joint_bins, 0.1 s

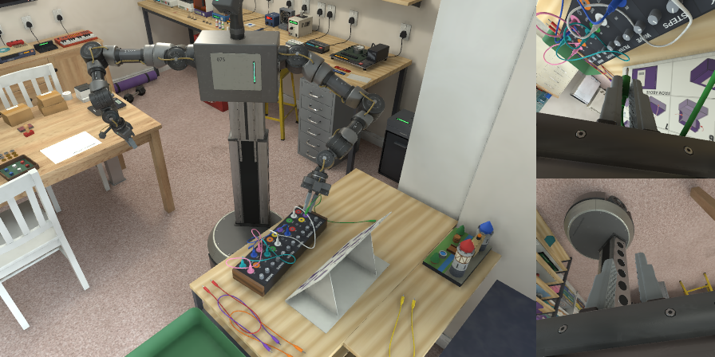R joints 15 93 -44 120 -71 5 -26, 218 -509 1034, -24 20 -95, -62 -79 -1, 24. L joints 44 60 -71 105 -23 -26 105, 566 326 991, 63 -30 -72, 9 94 -32, 10. Torso joints 924. Base. Camera 1806 289 2115, -78 -8 -62, -8 100 -2

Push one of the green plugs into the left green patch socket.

128 128 128 128 128 128 128 55 127 118 125 126 144 99 119 0 128 128 128 128
